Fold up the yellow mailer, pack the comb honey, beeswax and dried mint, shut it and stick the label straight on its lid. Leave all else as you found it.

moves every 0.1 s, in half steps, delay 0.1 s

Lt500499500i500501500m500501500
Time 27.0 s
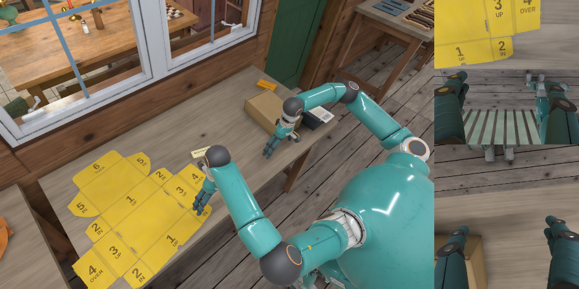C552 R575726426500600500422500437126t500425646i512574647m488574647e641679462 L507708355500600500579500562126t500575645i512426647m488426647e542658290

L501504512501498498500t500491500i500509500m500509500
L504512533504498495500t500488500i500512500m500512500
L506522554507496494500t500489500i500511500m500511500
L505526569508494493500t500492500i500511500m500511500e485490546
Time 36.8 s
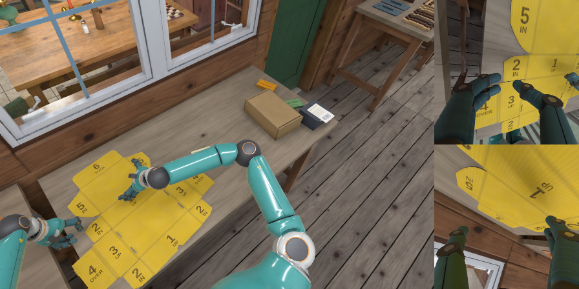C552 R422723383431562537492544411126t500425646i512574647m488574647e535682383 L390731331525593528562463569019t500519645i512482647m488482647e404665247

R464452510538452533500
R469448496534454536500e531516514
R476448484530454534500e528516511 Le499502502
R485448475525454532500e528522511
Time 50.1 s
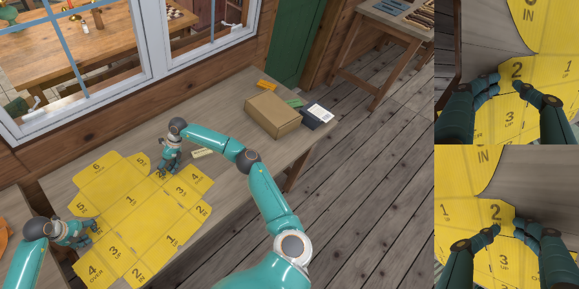C552 R456746404476593472562537570022t500481645i512519647m488520647e536698385 L396745336524593528561463570021t500519645i512481647m488481647e390701246

R501502503 L499502497
Rm500496499 Li500504499m500504499
R502504501500500500500i500497500m500496499
hold
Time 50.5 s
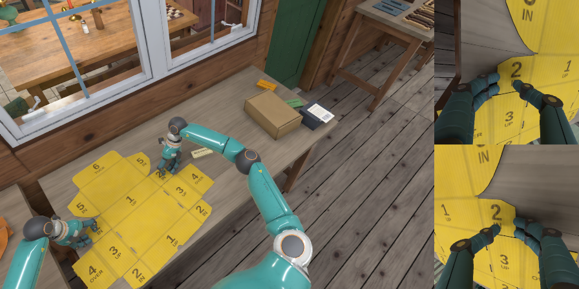C552 R456746404475593472561538569021t500481645i512519647m488519647e536698385 L396745336524593528561463570020t500519645i512481647m488481647e390701246

R500500500
hold
R499502497 L501502503
R496502494500498500500 L502502505501500498500m500502500
L504502506
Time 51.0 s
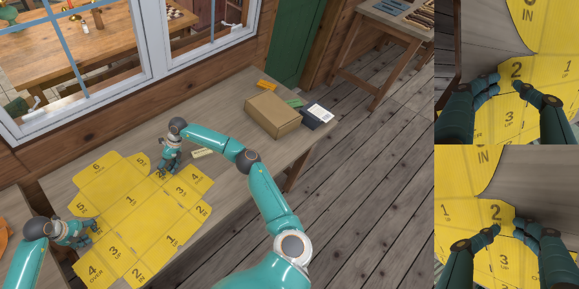C552 R456746404475593472562537569020t500481645i512518647m488518646e536698385 L396745336524593528561463570020t500519645i512482647m488482647e390701246

R495502496i500498499 L504504506501500498500i500502500
Ri500497499
Rm500497500 L505504504i500503500
Ri500496499 Lm500504499
R501504498 L505504509
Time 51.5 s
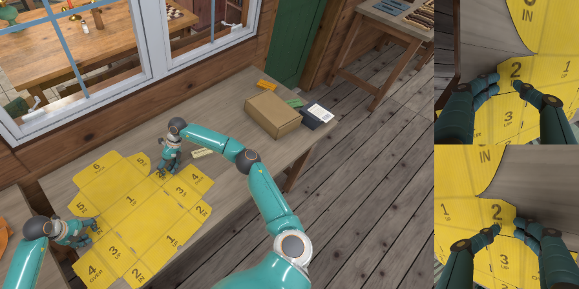C552 R456746404476593472561537570021t500481645i512519647m488519647e536698385 L396745336525593528561463570021t500519645i512481647m488481647e390701246

R509504500497504501500m500496499 L508504517501504498500
R522504504497508501500i500496499 L513504528501508498500i500504499
R534504507499510502500i500496499m500496499 L517504539501512498500m500505499
R540504508499512502500i500496499m500496499 L518504546501514498500
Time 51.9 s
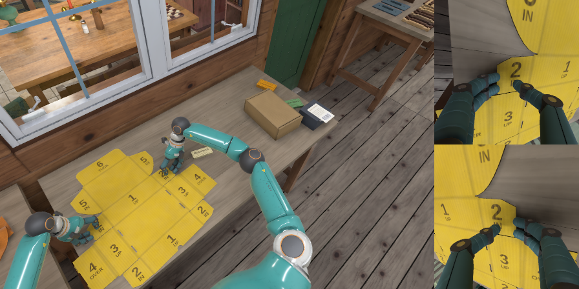C552 R461746405474593473565537567021t500481645i512519647m488519647e542698387 L397745340526593527564463567021t500519645i512481647m488481647e391702252

R540504508499514502500 L520504547500514500500
R540504508497514501500i500496499m500496499 L522504548502514501500i500504499
R540504508497512501500 L522504548503514499500
R539504507497512501500i500496499 L521504550501514498500m500505498
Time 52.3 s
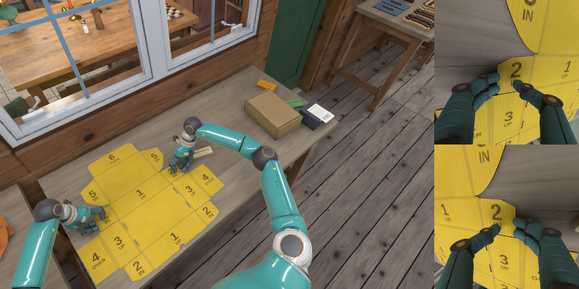C552 R470746408472593476571537560020t500481645i512518646m488518646e554698390 L400745349528593524571463560021t500519645i512481647m488481647e394703262

R539502507500512500500m500496499 L521504550501514498500i500505499m500506498
R533502505499512502500 L521504545501512498500
R525502503497510501500 L519504535501510498500
R513502500 L516502523
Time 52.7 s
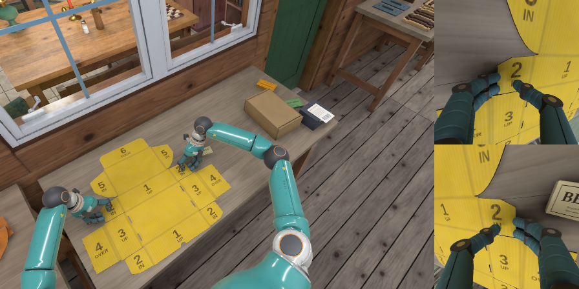C552 R478746410470593479576537553020t500481645i512518646m488518647e563698390 L403745358531593521575463554020t500519645i512482647m488482647e398703273

L510502511503504499500
R497504496499500502500
Rm500495499
Li500505499m500506499
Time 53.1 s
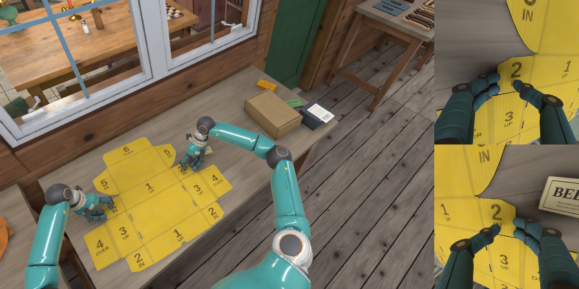C552 R479746410469593479576537553020t500481645i512518646m488518646e564698390 L404745359530593521576463553020t500519645i512482647m488481647e398703273

R495502496496500503500i500495500 L505502504503500495500
R496500498493500510500 L505500504505500489500
R498494499487500518500 L504496502513500482500m500507498
R498490499482500525500 L502488501518500475500
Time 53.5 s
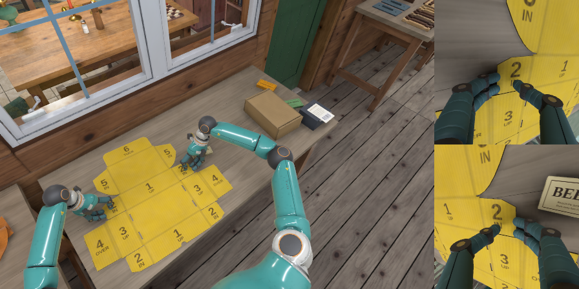C552 R479745410464590475574544551021t500481645i512519647m488519647e567699390 L404745359536590525573456551021t500519645i512481647m488481647e397704272

R497482496479498530500 L504480502521500470500i500506498
R494472495478500532500i500493498m500493498 L506472505522502468500
R488466492477500531500m500492498 L514468509523502469500i500507498
R480462486477498531500i500491497m500491498 L522464515523500469500m500509497
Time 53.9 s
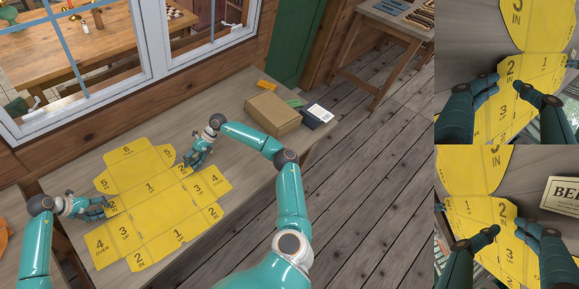C552 R480739411447576463563565543023t500481645i512521648m488521648e572702390 L403739358553576537562435544022t500519645i512480647m488480647e396708267

R470464479478498532500i500490497m500490497 L530466521521500470500i500508498
R462470473479498530500 L538470527521502470500m500508498
R458482472483498523500 L539482529516502476500m500503501
R460488472486500516500i500502502m500502502 L539488529510500483500i500496502m500498502
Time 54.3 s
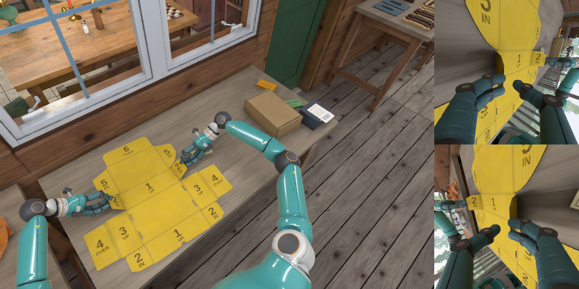C552 R474731407434559454548581534010t500481645i512508643m488508643e572705390 L409730362566559546548419533010t500519645i512492643m488492643e396712267

R461496471491500509500i500506503m500506503 L540494528507500490500i500493503m500494503
R463504471i500508503m500508503e487502500 L540502528i500491504m500492503
R462512473502500496500i500510504m500510504 L540512528497500501500i500489504m500490504
R460514472506500492500i500509502m500510503 L539516529494500508500m500489504
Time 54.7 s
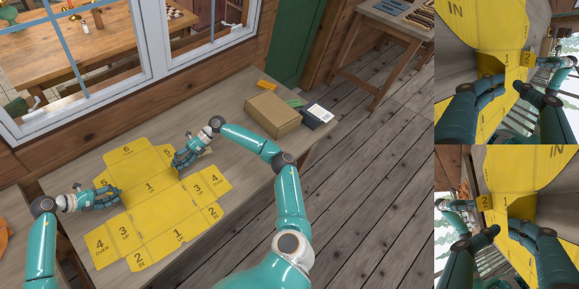C552 R466731401432556452546583531016t500481645i512514646m488514646e569706390 L417730368569555547545417532016t500519645i512485646m488487646e398714270

R458514472511500485500i500504501m500507502 L541514530491500515500i500497501m500492503
R461520471516500479500m500506501 L540520528485500522500
R464526474518500475500 L536526526482500525500m500496501
R466532478519500474500 L533530524481500526500m500497500
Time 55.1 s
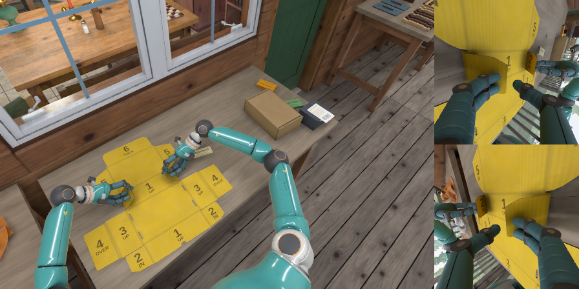C552 R457735395441569459557572540021t500481645i512518647m488520647e560703390 L426735374560569541557428539021t500519645i512482647m488480648e401710277

R473534483519500474500 L528534520481500526500i500500499
R480532486517500477500m500501500 L522532515484500525500m500499499
R486526491513500482500m500499500 L513526510487500518500m500500499
R492518494508500488500 L508516506493500510500m500501499
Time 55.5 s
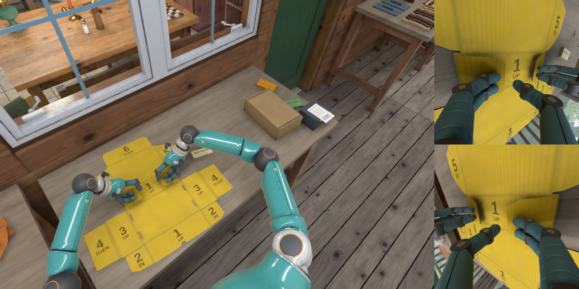C552 R453742392454583468568556547022t500481645i512518647m488521647e551700389 L430742377546583532568444547021t500519645i512482646m488479647e405706285

R497510496 L504510502496500505500
Rm500500501 Lm500501500
R498504499500500500500
Li500500501m500501501
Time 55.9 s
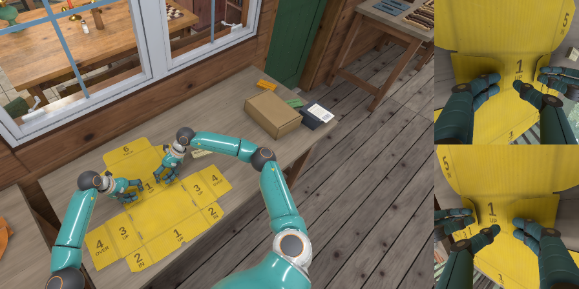C552 R453743392456585469570553548020t500481645i512517646m488518647e550699389 L431743377544584530569446548020t500519645i512482646m488482646e406706286

hold
R498504499
L499504502500500500500
Ri500501500 Lm500499501
Li500498501
R500496500t500497500i500505500m500506500 L500494500t500503500i500494501m500495501
R502476501501500498500i500506500 L496476498499500502500i500493501m500494501
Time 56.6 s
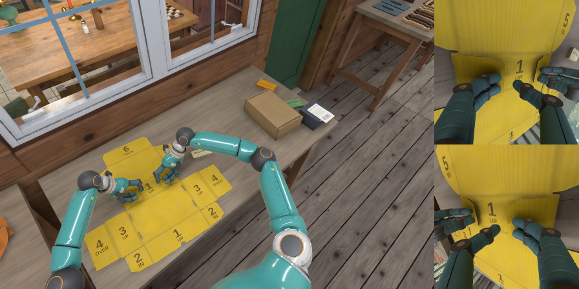C552 R453743392457585469570553548020t500481645i512518646m488517647e550699389 L431742377544585530570447548019t500519645i512483647m488483647e406705286

R506450505504500495500i500504500m500506500 L493450497497500505500m500495500
R510424507511500485500i500501500m500504500 L490424493491500515500i500496500m500498499
R522418510514500480500m500502500 L484418482486500520500i500499499m500500499
R544436510510500483500m500499500 L474434461488500516500i500501499
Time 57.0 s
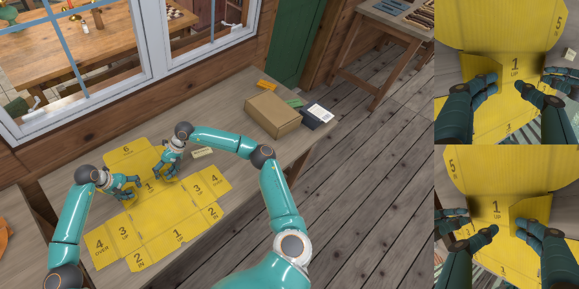C552 R454731393463589474573545551028t500478645i512522646m488524647e547690388 L429730376537589526573455550028t500522645i512477647m488478647e408695288

R570460515507500490500m500497500 L463460438491500509500i500502499m500501500
R590476516e577480505 L456478420496500505500i500502500e456484433
R601488514501500498500e595486505 L454490410e451494417
R605500512e599496500 L454500405e454502410
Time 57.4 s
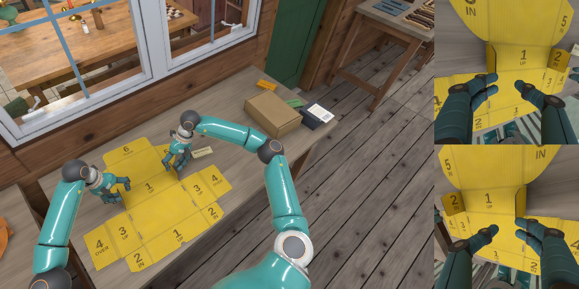C552 R471723396469593479576538553027t500478645i512522646m488522647e562685389 L420722361531593522576462553026t500522645i512478646m488479646e399691275

R604510509e600500494 L456510404
R605516507e599498487 L458516405
R605520507 L459520403
R605520507 L459520403
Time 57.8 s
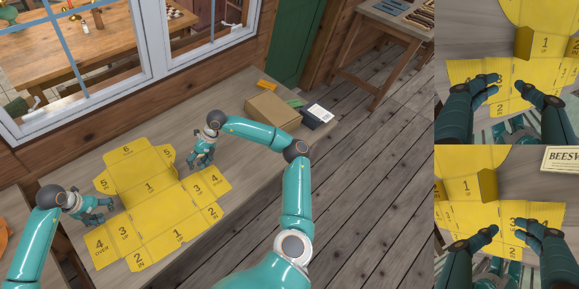C552 R494725398469593479576538553026t500478645i512522646m488521647e584685386 L410725341531593522576462553026t500522645i512479647m488479646e392692254

R598526508 L458528410
R584540513 L459540423
R565556513 L466554444
R535564510498500499500 L479562470
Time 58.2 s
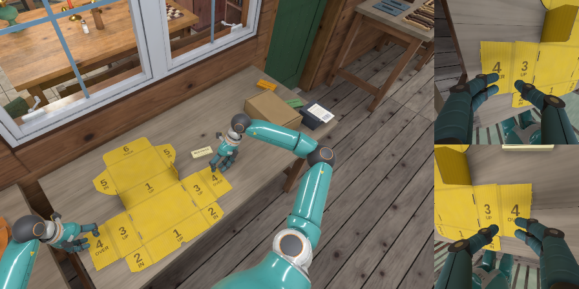C552 R514732400469593479576538553026t500478645i512522646m488521647e600685379 L401732323531593522576462553026t500522645i512479647m488479646e390694236

R513558506 L489558490
R503544504 L496544498
R500528500 L502528501
L502512501
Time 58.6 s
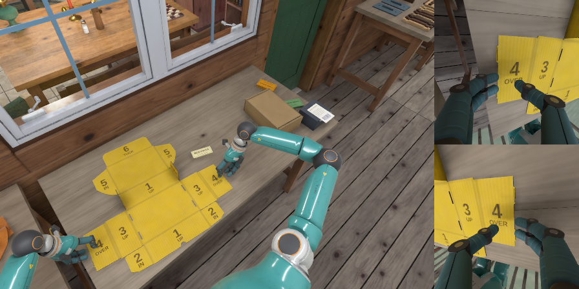C552 R517744401469593478576538552026t500478645i512522646m488521647e601687379 L400743320531593521576462553026t500522645i512479647m488479646e390697234

hold
hold
R500502500 L500502500
R498506499 L500506500
R498510499 L500510500
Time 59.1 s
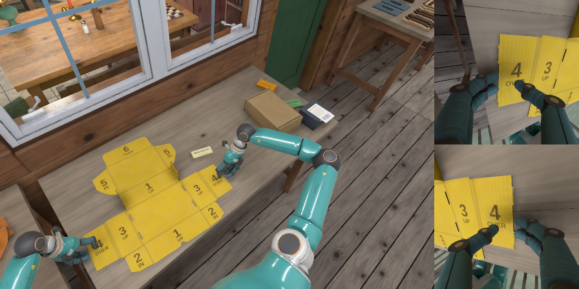C552 R516745401469593478576538553026t500478645i512522646m488521647e601687379 L400744320531593522576462553026t500522645i512479647m488479646e390697234

R500512500 L500512500
R500512500 L502512501
R500500500 L500500500
Ri500501501
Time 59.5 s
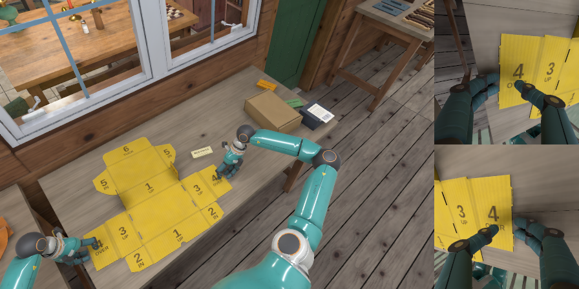C552 R516746401469593479576538553025t500478645i512520646m488520646e601687379 L400746320531593522576463553025t500522645i512480646m488480646e390698234

Rm500501500
Rm500501500 Li500499500
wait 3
L502504501
L502508501
L500500500
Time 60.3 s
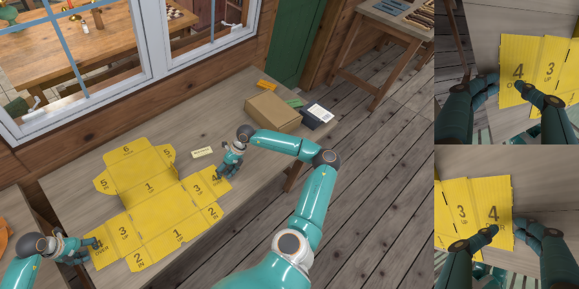C552 R516746401469593478576538553026t500478645i512521647m488521647e601687380 L400746320531593522576463553025t500522645i512480646m488480646e390698234

Li500499501
Lm500498501
R500500500 Lm500499500
Ri500501501
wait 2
R498500499 L502500501
R497500496i500502500 L505500503i500499500
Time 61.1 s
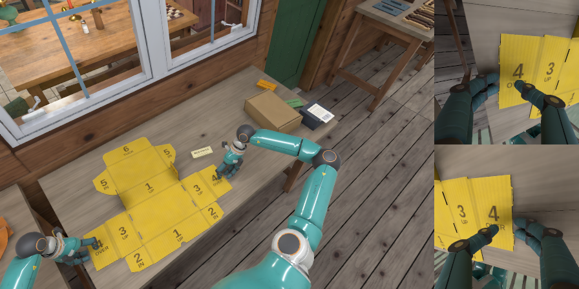C552 R516746401469593478576538552026t500478645i512521647m488521646e601687380 L400746320531593521576463553026t500522645i512479647m488479646e390698234

R495502496
hold
hold
R501500498i500501500
hold
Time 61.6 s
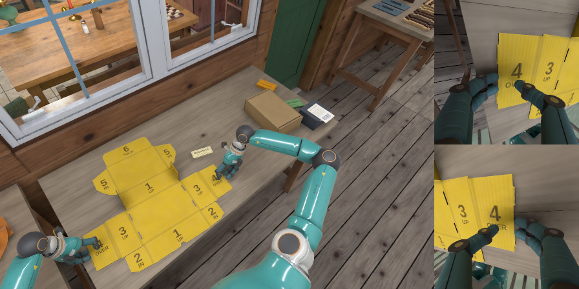C552 R516746400469593478576538553026t500478645i512522647m488521646e601687380 L400746321531593521576462553026t500522645i512479646m488479646e390698234

R496500498 L504502502
R493500497 L506502505
R492500494 L510500507
R490502493i500499500 L510500507
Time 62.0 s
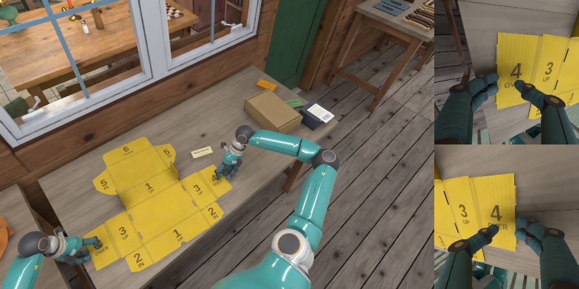C552 R515746399469593478576538552027t500478645i512522647m488521647e600687380 L401746321531593522576463553026t500522645i512479646m488479646e390698235

R488502492 L512502508499502497500
R502502501500500500500m500498500 L498502499500500500500i500502500m500502500
Ri500496500m500496500 L497504496501500498500i500504500m500504500
Li500504500m500504500
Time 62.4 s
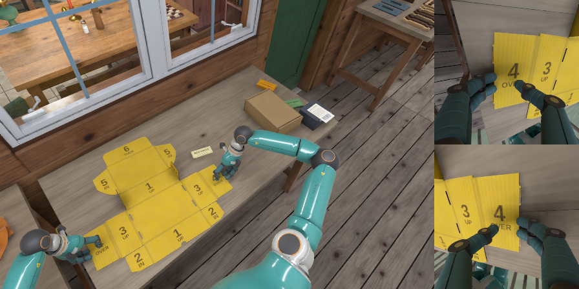C552 R515746399470593479577537553028t500478645i512523647m488523647e600687380 L401745322530593521576463553027t500522645i512477647m488477647e390698235

Ri500498500 Li500502500m500502500
L502502501500500500500
hold
R498502499
R495502497i500498499m500498499 L505502504
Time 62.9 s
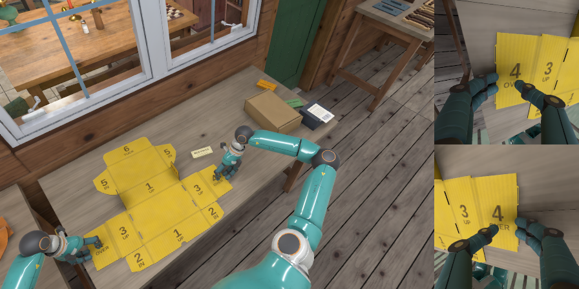C552 R515746399469593479577537552027t500478645i512522647m488522647e601687380 L401745321530593521576463553026t500522645i512479647m488479647e390698235

R493504497 L506502505
L505504504501502498500
L505504504m500503499
hold
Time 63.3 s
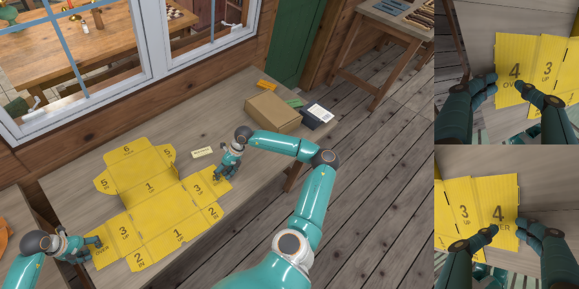C552 R515746399470593479577537552028t500478645i512522646m488523646e600687380 L402745322531593521577463552027t500522645i512477647m488478647e390698235

Ri500496499m500496499 Li500503499
R495502497497500505500i500496500m500496500 L504504502502500496500m500504499
R496500498493500510500 L504500502505500489500i500504500m500504500
R498496499489498515500 L502496501510500483500
R500492500485498522500i500495499m500495499 L500492500516500476500i500505500
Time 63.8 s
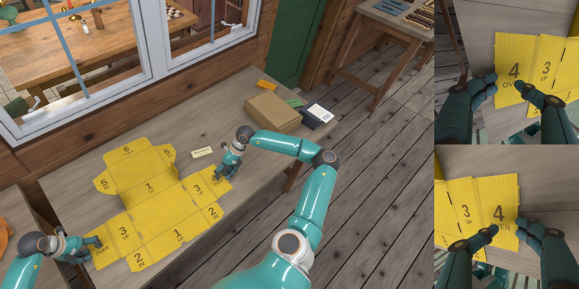C552 R515745399465590475574543551028t500478645i512523647m488523647e602687379 L401745321536590524574457551028t500522645i512477647m488477647e390699234

R501486498481500526500m500494499 L500486500519500474500m500505499
R498478499479500530500 L500480500522500473500m500506498
R495472497482500529500i500493498 L503472504519500474500i500507498m500507498
R488468492485500522500m500492498 L509468509515500478500i500508497m500508497
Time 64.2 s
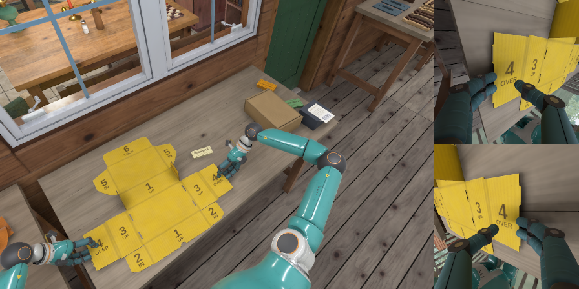C552 R515741400449578465565562545029t500478645i512524647m488524647e606687377 L401741321551578535564438545030t500522645i512475648m488475648e390700229

R482466487489500515500i500491498m500491498 L518466513511502485500i500510497m500510497
R474464481m500490498 L528464520
R463466476498498504500i500490498m500490498 L536464526502502496500i500510498m500510498
R455472470504498497500 L546470533497502501500i500510498m500510498
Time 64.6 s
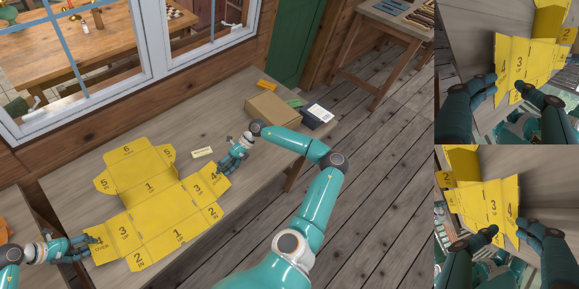C552 R513732398445575463562566543025t500478645i512519646m488520646e606686377 L404732323555575538562434543024t500522645i512480645m488481645e390699230

R453480469505500494500m500494499 L546480533495502506500i500506500m500506500
R460490472504500491500i500500501m500500501 L537490529494500508500i500500502m500500502
R471496482503500493500i500504502m500504502 L526496519495500506500i500496503m500495503
Ri500507503m500507503 L513500510i500493504m500493504
